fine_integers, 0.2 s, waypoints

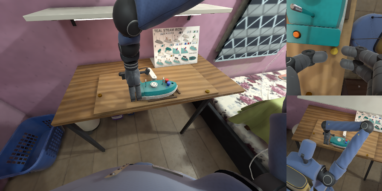R 499 68 76, 0 0 -100, -96 -27 1, 26, tips 0 -25 158, 15 23 161, -15 23 160. Base. Head 3 48. Camera 135 1 479, 67 3 -75, 5 -100 0
49939,6841,7583,24967,-18958,-9,2596,0,-2514,15836,1517,2324,16051,-1517,2339,16050,0,0,0,455,8366

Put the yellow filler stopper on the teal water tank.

49900,6857,6699,25031,-18952,-34,2617,0,-2508,15834,1517,2369,16078,-1517,2362,16068,4,10,0,455,8356
